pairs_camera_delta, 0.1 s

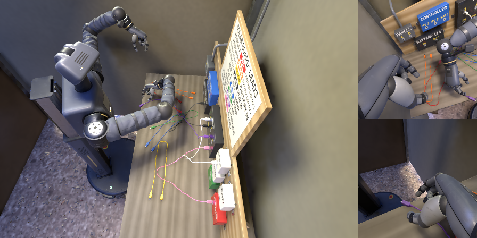R -227 -149 1336, -42 80 44, -73 -58 36, 24, tips 15 20 125, 15 74 125, 6 43 74, -10 40 66, -22 39 59. L -233 -431 1191, -2 75 66, -100 3 -7, 24, tips 16 -20 125, 15 -74 126, 6 -43 74, -10 -40 66, -22 -39 59. Base. Camera 1116, 5 -56 -83

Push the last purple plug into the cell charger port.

R: position x=-5 y=-3 z=+30 rotation rx=-4.3 ry=-0.1 rz=+6.6 thumb thumb_x=+0 thumb_y=+0 thumb_z=+0 index index_x=+0 index_y=+0 index_z=+0 middle middle_x=+0 middle_y=+0 middle_z=+0 ring ring_x=+0 ring_y=+0 ring_z=+0 little little_x=+0 little_y=+0 little_z=+0 | L: position x=+0 y=+0 z=+0 grip=+1 thumb thumb_x=+0 thumb_y=+0 thumb_z=+0 index index_x=+0 index_y=+0 index_z=+0 middle middle_x=+0 middle_y=+0 middle_z=+0 ring ring_x=+0 ring_y=+0 ring_z=+0 little little_x=+0 little_y=+0 little_z=+0 | base forward=+0 left=+0 turn_left=+0.0
